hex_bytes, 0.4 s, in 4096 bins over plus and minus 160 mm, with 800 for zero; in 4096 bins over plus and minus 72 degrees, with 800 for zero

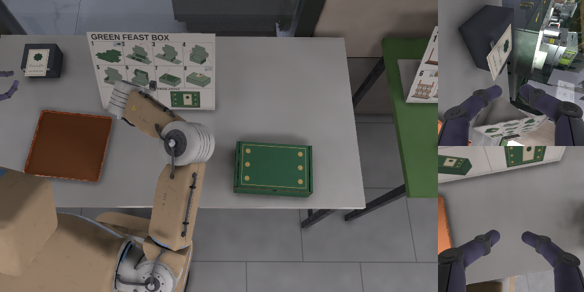R -188 1081 473, 4 98 17, 97 -1 -23, 27, tips 0 -22 146, 0 21 147. L -710 1159 666, 56 31 77, -1 -93 38, 22, tips 0 19 146, 0 -19 147. Base. Camera 1297, 1 94 34, 100 -1 0

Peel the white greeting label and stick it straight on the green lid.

8037FC802800800800C928008008008008008008057FE802800800800D348008008008008008007FD9867F3
